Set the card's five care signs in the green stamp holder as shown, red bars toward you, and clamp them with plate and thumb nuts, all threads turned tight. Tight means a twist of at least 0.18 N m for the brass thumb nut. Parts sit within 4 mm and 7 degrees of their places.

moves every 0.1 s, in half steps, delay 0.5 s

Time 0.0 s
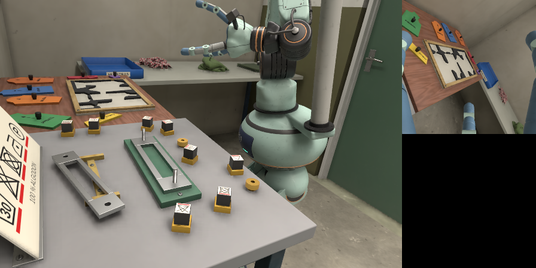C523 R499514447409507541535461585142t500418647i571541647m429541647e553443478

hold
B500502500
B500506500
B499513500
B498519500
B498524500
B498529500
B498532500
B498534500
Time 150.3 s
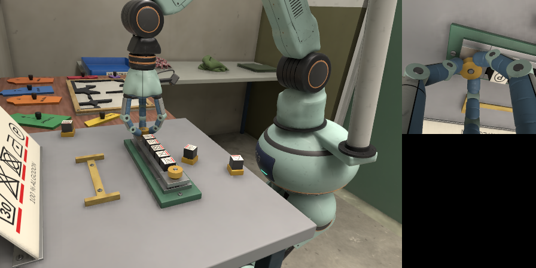C523 R469566407500600500518500402020t500484645i520502645m489514645e532455441

Rt502527483i454499469m524463469
Rt501513494i473497487m516480487
Rt500499500i500500501m500500501
Rt500498500i502501500m498501500
Rt500496500i503503500m496502500
Rt500491500i506508500m490502500
Rt500490500i505511501m488502501
Rt500494501i501508501m490499501
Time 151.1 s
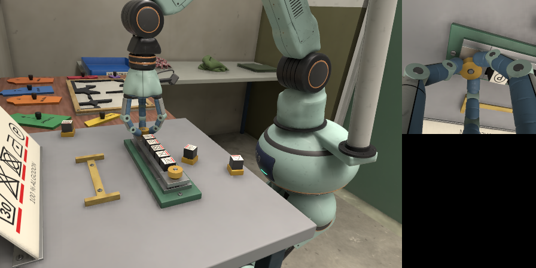C523 R469567407500600501520501402021t500484645i520502645m489514645e532455441

Rm495498501
R500496500i498502500
R500490500
R500472500m500499500
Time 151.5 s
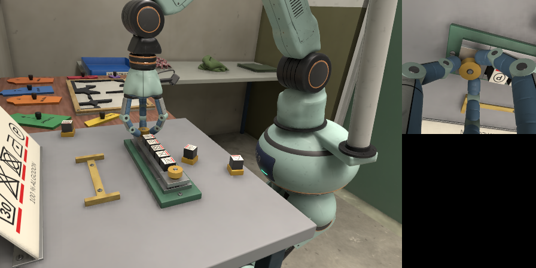C523 R469566407500600500519500402030t500478646i524505646m485516645e532455441

R500452500
R503432501498504505500
R509418505496508511500
R520420511486520523500
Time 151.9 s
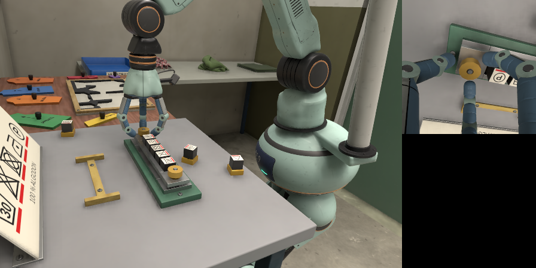C523 R469566407500600500519500402041t500472647i525513647m475515647e533455441

R531434515476534536500
R538456518470540541500
R538478518465540541500
R529492511472530532500
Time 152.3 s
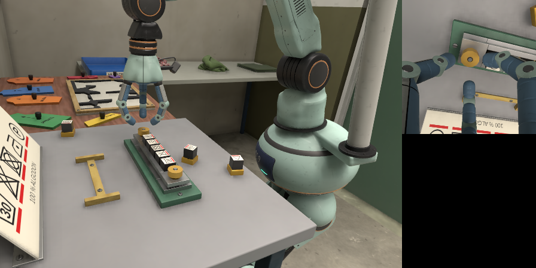C523 R469557407498600500517500402041t500472647i525514646m475515647e537452443

R516498506483518516500
R505502502492508506500
hold
hold
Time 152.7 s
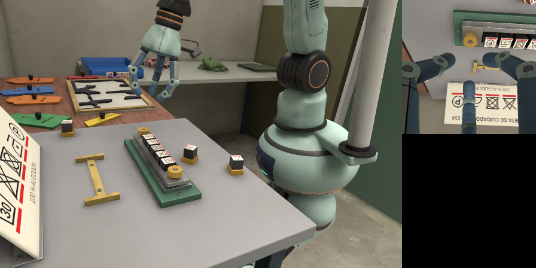C523 R475543410474596488498487401041t500472647i525514646m475514647e558442454

hold
hold
hold
hold
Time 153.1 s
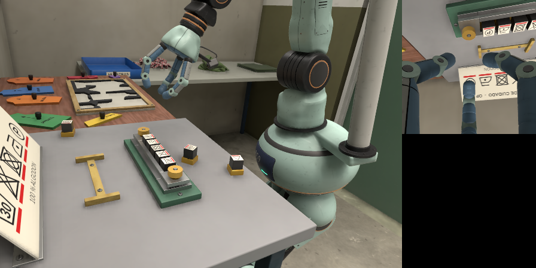C523 R478541411456588480485471405041t500472647i525514646m475514647e569440460

hold
hold
hold
hold
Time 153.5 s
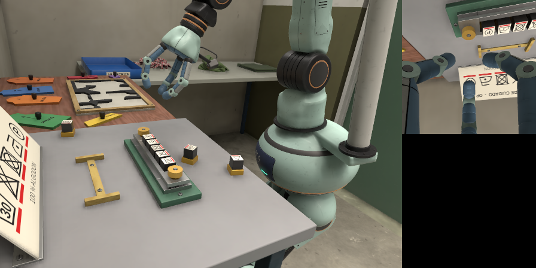C523 R478541411457588480485471405041t500472647i525514646m475514647e569440460

hold
hold
hold
hold
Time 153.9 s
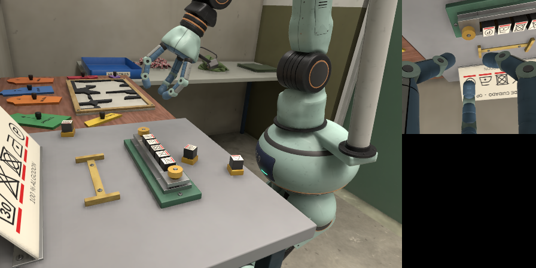C523 R478541411457588480485471405041t500472647i525514646m475514647e569440460

done
